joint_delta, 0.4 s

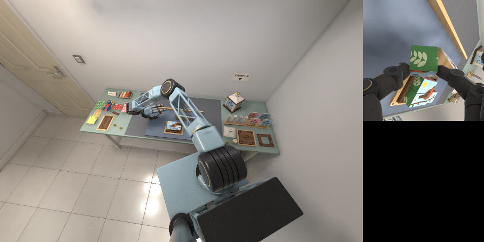R joints 2 94 49 67 83 -92 -29, 778 115 115, 2 -71 -71, 12 -70 70, 40, tips 0 -33 175, 30 100 175, 0 30 177, -30 102 174. Torso joints 836. Base. Head -22 57. Camera 5 177 1154, 50 -20 -84, -37 -93 0

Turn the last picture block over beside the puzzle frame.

R497496496515511499338485t500511497i500500500m500484495r500505497 B500500500
